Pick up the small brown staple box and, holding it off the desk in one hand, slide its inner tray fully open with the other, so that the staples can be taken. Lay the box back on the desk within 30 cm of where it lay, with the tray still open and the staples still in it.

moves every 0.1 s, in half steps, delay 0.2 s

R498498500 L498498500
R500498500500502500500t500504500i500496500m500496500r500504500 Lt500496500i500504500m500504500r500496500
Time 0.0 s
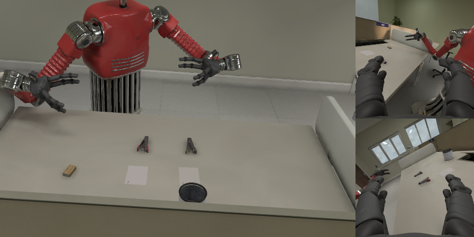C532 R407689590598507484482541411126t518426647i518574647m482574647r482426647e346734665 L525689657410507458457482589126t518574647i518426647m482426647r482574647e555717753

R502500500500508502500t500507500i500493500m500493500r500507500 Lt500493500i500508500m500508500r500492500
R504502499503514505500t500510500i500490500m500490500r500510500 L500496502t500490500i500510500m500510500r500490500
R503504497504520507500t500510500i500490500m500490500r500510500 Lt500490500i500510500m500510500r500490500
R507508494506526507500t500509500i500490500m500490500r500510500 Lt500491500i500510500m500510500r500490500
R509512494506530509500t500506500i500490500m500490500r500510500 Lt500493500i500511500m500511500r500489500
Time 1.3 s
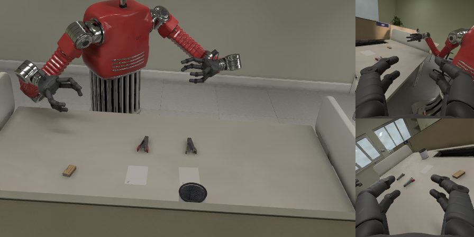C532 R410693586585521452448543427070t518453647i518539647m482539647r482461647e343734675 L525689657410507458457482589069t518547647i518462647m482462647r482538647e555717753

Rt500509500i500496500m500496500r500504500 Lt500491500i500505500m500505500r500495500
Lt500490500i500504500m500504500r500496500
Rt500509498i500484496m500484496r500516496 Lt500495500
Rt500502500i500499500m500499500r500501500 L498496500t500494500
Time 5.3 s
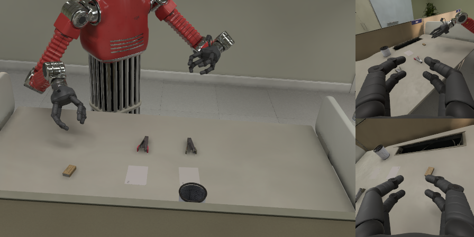C532 R417707557537556426408532478045t518470647i518530646m482530646r482470646e356715657 L533678639449526418420521557038t518527647i518473647m482473647r482527647e547700758

R515528445518528520500e532464415 L512520468490472476500
R515524445518526520500e506436402 L512520466490472478500
R510520442518526522500e507422397 L512518466488470478500
R508518449518524520500e525432413 L509518471491474480500
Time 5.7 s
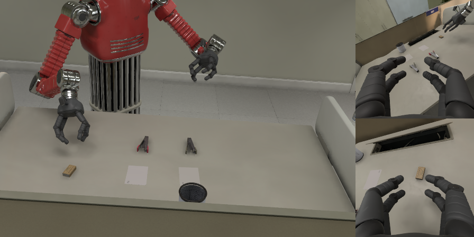C532 R420715545513569429402519501045t518470647i518530646m482530646r482470646e362707639 L537682631472526408416539537038t518527647i518473647m482473647r482527647e544703758

R507512453515522517500e538444430 L508514475491478480500
R505510464512518514500e537462451 L507510480494482485500
R504506476508512508500e529476468 L505508486495486489500
R503502489505506505500e516486483 L504504493496490493500
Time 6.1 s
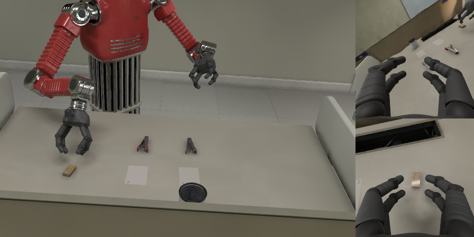C532 R420719534490577437402504519045t518470647i518530646m482530646r482470646e369696624 L540686625492523403417553520038t518527647i518473647m482473647r482527647e538708756

hold
hold
L498496500
hold
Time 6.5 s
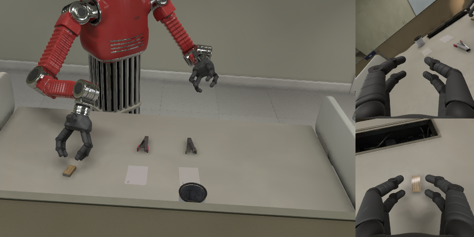C532 R421720532485579440403500524045t518470647i518530646m482530646r482470646e371694622 L541687623498521402419557514038t518527647i518473647m482473647r482527647e535710755

hold
hold
hold
R496510493e493492496
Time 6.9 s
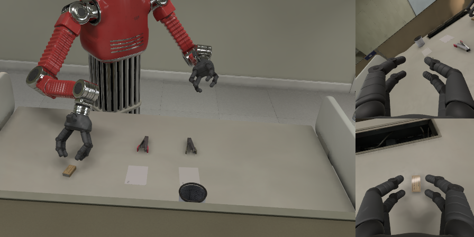C532 R421720532485579440403500523045t518470647i518530646m482530646r482470646e371694622 L541687623498521402419557514038t518527647i518473647m482473647r482527647e535710755

R490522486500502500500e488484493
R487530481e487482491
R489534480e489482490
R492530484e494486491
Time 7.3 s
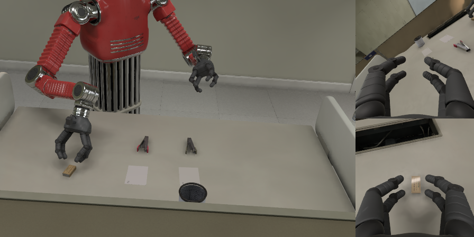C532 R420724530485579440403500524045t518470647i518530646m482530646r482470646e370691620 L541687623498521402419557514038t518527647i518473647m482473647r482527647e535710754

R495522487e499490494
R497516488e500492494
R498512490e501492496
R497508495e500496498
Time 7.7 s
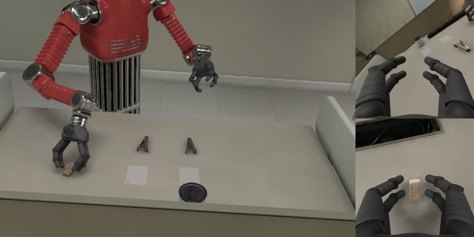C532 R418730527485579441403500524045t518470647i518530646m482530646r482470646e369689619 L541687623498521402419557514038t518527647i518473647m482473647r482527647e535710754

hold
R498506500500502500500
Rm500501501
R498504500500500500500r500499501
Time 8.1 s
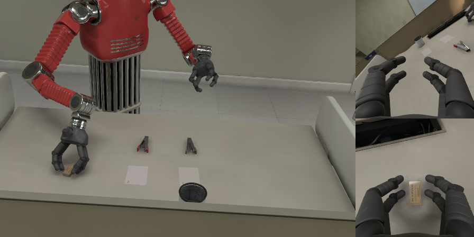C532 R418731526485579440403500524045t518470647i518530646m482530646r482470646e369688619 L541687623498521402419557514038t518527647i518473647m482473647r482527647e535710755

hold
Rt500502500i500499500m500500501r500501501
R500502502t500506499i500495500m500496500r500504500
R500500500t500509499i500492500m500492500r500508500e495490495
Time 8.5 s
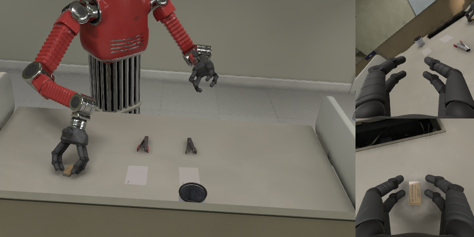C532 R418731525485579440403500525045t518470647i518530646m482530646r482470646e369688619 L541687623498521402419557514038t518527647i518473647m482473647r482527647e535710755

Rt500508500i500489500m500489500r500511500e492484494
Rt500504500i500495500m500494500r500505500
R499500502t500504500i500495500m500496500r500505500e493490496
Rt500502499r500503499e492488494
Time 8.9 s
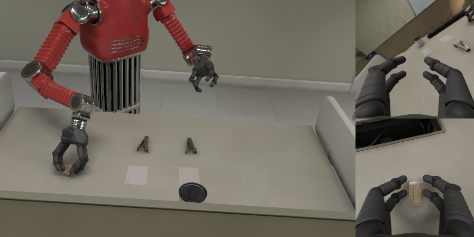C532 R418731525485579440403500525027t518479646i518522646m482522646r482477647e368686617 L541687623498521402419557514038t518527647i518473647m482473647r482527647e535710754

Rt500504499i500494498m500493498r500507498
Rt500504499i500494498r500507498e495488497
hold
hold
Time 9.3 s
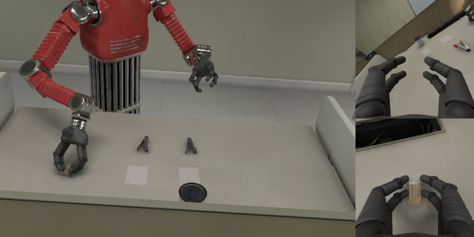C532 R418731525485579440403500525019t518482646i518517646m482520646r482480646e367683616 L541687623498521402419557514038t518527647i518473647m482473647r482527647e535710754

Rr500506499 L500500498500500498500
R499498502 L499502496499500496500
R499494502 L499502496497502495500
R498488500 L499502496497502495500
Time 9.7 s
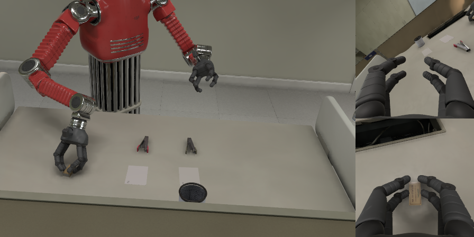C532 R418731525485579440403500525013t518484645i518514645m482520646r482480646e367683616 L541687623498521402419557514038t518527647i518473647m482473647r482527647e535710754

R500476500 L499502494496502493500
R500462502 L498504492496502491500
R507442504500494500500 L498506492495502489500
R515428511500488500500 L499506490493502487500
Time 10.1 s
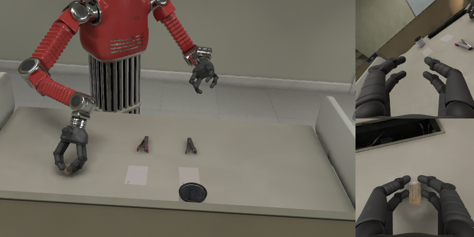C532 R418728526485579440403500525013t518484645i518514645m482520646r482481646e366681616 L540688621498518402422561513038t518527647i518473647m482473647r482527647e535709754

R532432521500476500500 L499506488492504485500
R543448530500466500500 L498508486492504485500
R550466533500462500500 L498508486492504485500
R550478533500462500500 L497510486492504485500
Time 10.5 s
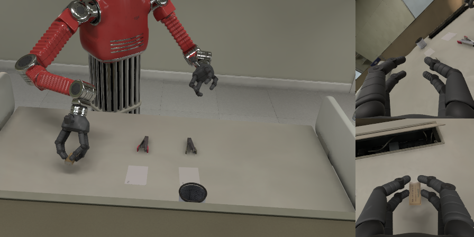C532 R423716528492579439401500513013t518485645i518514645m482520646r482481646e363677615 L541690619497514401428569512038t518527647i518473647m482473647r482527647e537708754

R552486532500462500500 L498508486492504484500
R550488533500462500500 L499508488492502484500
R552486532501460498500 L498510486492504484500
R549486531501460498500 L498508486492504485500
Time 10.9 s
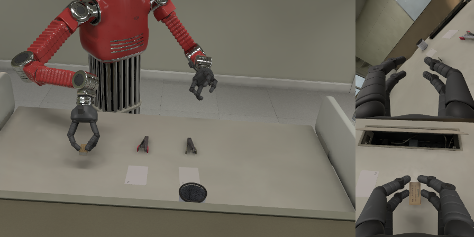C532 R434712535509579439401499486013t518485645i518514645m482520646r482481646e360675615 L540692615496509400437577509038t518527647i518473647m482473647r482527647e538707754

R551486530500462500500 L500508485492504485500
R552486532500462500500 L498510486492504485500
R552484532500460500500 L498508486492504484500
R552484532500460498500 L499508488492504484500
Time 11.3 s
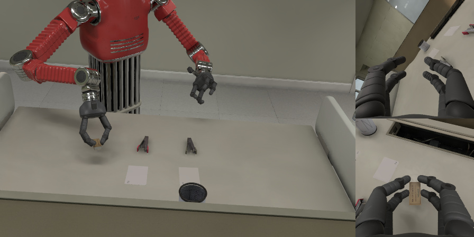C532 R445709542525579444409499459013t518485645i518514645m482520646r482481646e360674615 L540695612494503400446584506038t518527647i518473647m482473647r482527647e542703752

R552486532500462498500 L499508488492504485500
R552488532502462500500 L498508486492502485500
R551486530502462500500 L498508486492502484500
R549484529500462498500 L498508486492504484500
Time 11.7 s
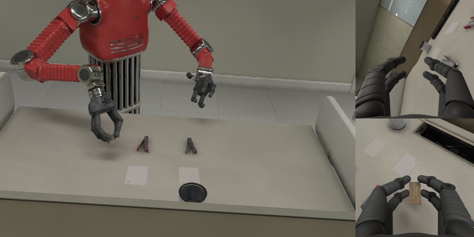C532 R457707548540579453424500435013t518485645i518514645m482520646r482481646e362674614 L540697609491498400456590502038t518527647i518473647m482473647r482527647e547697750

R552484532500460498500 L500508485492504484500
R552488532500460500500 L498510486492504485500
R553486532500460500500 L497510486492504485500
R551486530500462500500 L498508486492504485500
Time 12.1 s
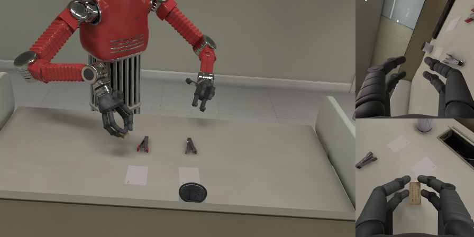C532 R468705555552579466445500417013t518485645i518514645m482520646r482481646e367674612 L540699606489493401466594498038t518527647i518473647m482473647r482527647e549691745

R551486528500462500500 L498506486492504484500
R553486530500460500500e549512492 L498508486492504484500
R553486532500462500500 L498508484492504485500
R552486532500462500500 L498510484492504485500
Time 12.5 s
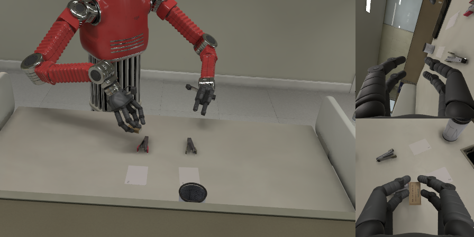C532 R479703561559579482470500405013t518485645i518514645m482520646r482481646e376676610 L540701603485489402477597493038t518527647i518473647m482473647r482527647e549688740

R551484530500462498500 L496506483492504484500
R553484530500460498500 L494508483492502485500
R553486530500462500500 L491506482495502487500
R553486530500462500500 L489506482495502487500
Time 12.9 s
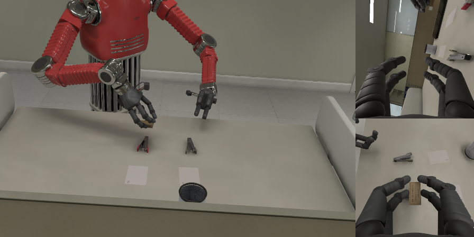C532 R491700568562578498497500400013t518485645i518514645m482520646r482481646e387676608 L539704599480485403487598487038t518527647i518473647m482473647r482527647e546687734

R553484532500462500500 L485502481495502489500
R553486532500462500500 L483502482496502493500
R553486532500462500500 L481500482
R553486530500462500500 L481498482
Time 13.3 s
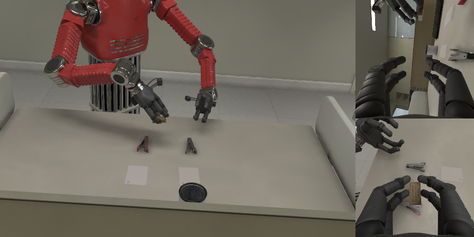C532 R502698575560579516525500403013t518485645i518514645m482520646r482481646e402674607 L537705595478483404495599484038t518527647i518473647m482473647r482527647e543686728

R553486530500462500500 L482498486
R551486530500464500500 L484496487
R542488527500470500500 L490498492
R532488521498478500500 L493496496
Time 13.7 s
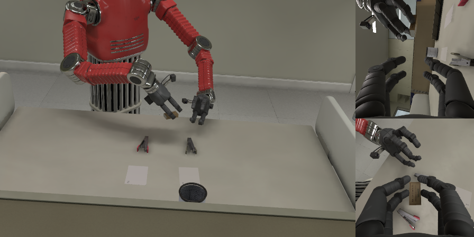C532 R513696581553578532550501414013t518485645i518514645m482520646r482481646e418668609 L533706592477483404496598483038t518527647i518473647m482473647r482527647e540687724

R526490514498482500500 L494496500
R524492513500484500500
R515494509500490500500
R503496505
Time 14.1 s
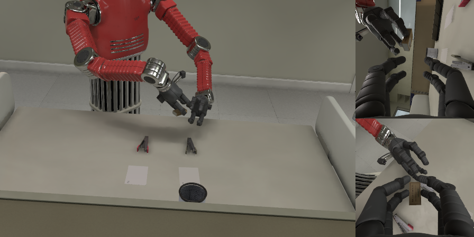C532 R520694585547579540564500423013t518485645i518514645m482520646r482481646e429663611 L532706591477483404496598483038t518527647i518473647m482473647r482527647e539687724

L498496500
hold
hold
hold
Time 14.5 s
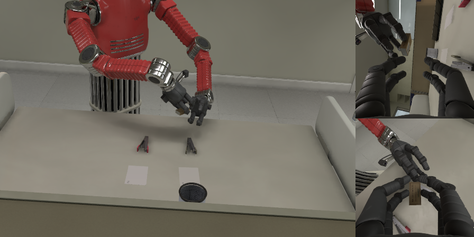C532 R521694586546579541566500425013t518485645i518514645m482520646r482481646e430662611 L532706591477483404496598483038t518527647i518473647m482473647r482527647e539687724

L495496495
L490494492500502500500
L487494491
L492496494
L493496496
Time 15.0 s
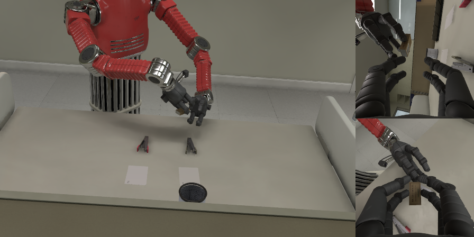C532 R521694586546579541566500425013t518485645i518514645m482520646r482481646e430662611 L531705589476483404495599483038t518527647i518473647m482473647r482527647e538686722

L491496496
L490496494
L493496496
L493496498
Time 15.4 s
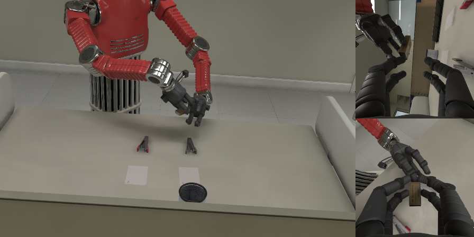C532 R521694586546579541566500425013t518485645i518514645m482520646r482481646e430662611 L530705588476483404495599483038t518527647i518473647m482473647r482527647e537686721

L498496500
L503498503
L509496510
R500496502500508500500 L517498518501500504500
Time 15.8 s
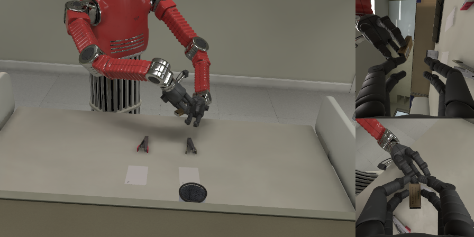C532 R521694586546579541566500425013t518485645i518514645m482520646r482481646e430662611 L529705587476483404495598483038t518527647i518473647m482473647r482527647e537686721

R500496500500516500500 L524498523503500512500
R498498500500526500500 L520500522504502517500
R498498499500536498500 L514498521505502521500
R498496500500540498500 L509498520506500523500
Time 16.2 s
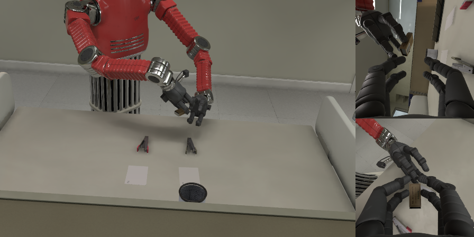C532 R521694586549579538560501420013t518485645i518514645m482520646r482481646e426665610 L533706591477483404490598485038t518527647i518473647m482473647r482527647e540686724

R498496500500540500500 L507498519506500525500
R500498500500538500500e469526500 L505500519506500525500
R500498500500538500500 L505500519506500525500
R498496500502540500500 L501498518506502525500
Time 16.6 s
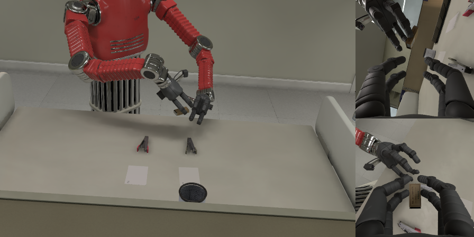C532 R522694585557579522536500407013t518485645i518514645m482520646r482481646e418670609 L535706594479484404474596489038t518527647i518473647m482473647r482527647e543687729

R498496500500540500500 L500494516506502523500
R500498498500538500500 L498496517506500523500
R500498500500538500500 L498498517506500523500
R500496500500540498500 L494498518506502525500
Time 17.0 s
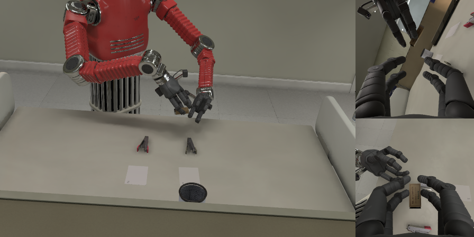C532 R522694584561579505509500400013t518485645i518514645m482520646r482481646e413673609 L536706598482485403457590494038t518527647i518473647m482473647r482527647e545688734

R498496500500540498500 L494496516506502525500
R498496500500538500500 L491496515506500525500
R498498500500538500500 L491496513506500523500
R500496500500540500500e512510507 L489496513508500523500
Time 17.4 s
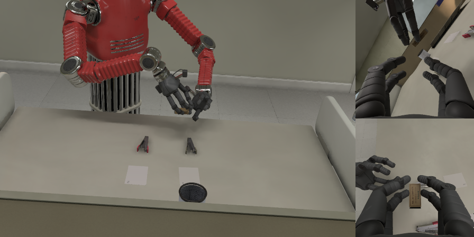C532 R522694583561578488481500402013t518485645i518514645m482520646r482481646e411675609 L535706601484487402441581499038t518527647i518473647m482473647r482527647e546690738

R498498500500540500500 L490494511506500523500
R498496500500540500500 L486496510506502525500
R498498499500538500500 L485496508506502525500
R500496500500538500500 L485494508506500525500
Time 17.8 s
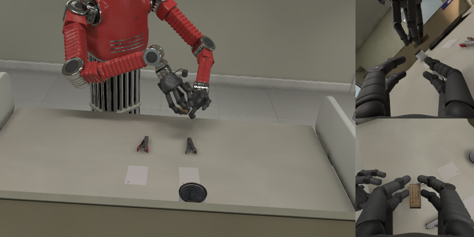C532 R522694583555578472454500411013t518485645i518514645m482520646r482481646e414677611 L533706603486489402428570502038t518527647i518473647m482473647r482527647e546693741

R498496500500540500500 L485494506506500525500
R498496500500540500500 L484494504506500523500
R498498500500540500500 L484492502506500523500
R499498502500538502500e533488506 L484494500506500523500
